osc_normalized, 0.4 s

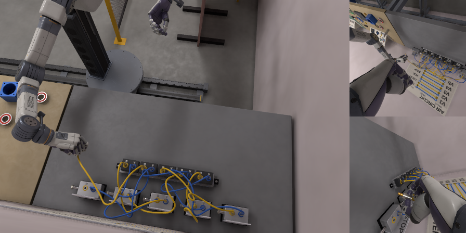R 341 -787 168, 29 -36 -89, 85 52 7, 0, tips 17 35 105, 19 56 108, 6 45 63, -10 43 56, -22 42 51. L 539 -250 332, 54 -84 4, 72 48 50, 0, tips 12 -51 120, 19 -46 124, 3 -52 125, -13 -51 122, -28 -53 109. Base. Camera 790 -933 1184, -12 37 -92, 96 28 -1

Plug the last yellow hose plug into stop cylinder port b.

[0.064, -0.271, -0.007, -0.380, -0.262, -0.015, 1.00, 0.000, 0.000, 0.000, 0.000, 0.000, 0.000, 0.000, 0.000, 0.000, 0.000, 0.000, 0.000, 0.000, 0.000, 0.000, 0.000, 0.000, 0.000, 0.000, 0.000, 0.000, 0.99, 0.000, 0.000, 0.000, 0.000, 0.000, 0.000, 0.000, 0.000, 0.000, 0.000, 0.000, 0.000, 0.000, 0.000, 0.000, 0.000, 0.000, 0.000]
